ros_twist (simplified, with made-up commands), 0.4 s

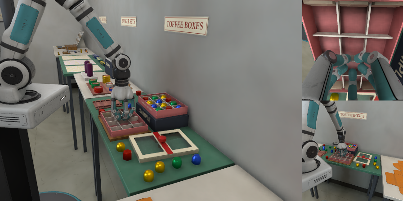R 439 142 48, 2 -4 -100, 91 -42 4, 22, tips 0 -19 146, 18 -6 146, 11 16 147, -11 15 147, -18 -6 147. Base. Camera 631 -783 473, -6 94 -34, 100 8 3

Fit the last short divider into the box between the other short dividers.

twist: {linear: {x: -0.008, y: 0.013, z: -0.007}, angular: {x: 0.11, y: 0.04, z: -0.03}}
gripper: {position: 0.022}
thumb: {thumb_x: 0.000, thumb_y: 0.000, thumb_z: 0.000}
index: {index_x: 0.000, index_y: 0.000, index_z: 0.000}
middle: {middle_x: -0.001, middle_y: -0.003, middle_z: -0.001}
ring: {ring_x: 0.000, ring_y: 0.000, ring_z: 0.000}
little: {little_x: 0.000, little_y: 0.000, little_z: 0.000}
cmd_vel: {linear: {x: 0.000, y: 0.000}, angular: {z: 0.000}}
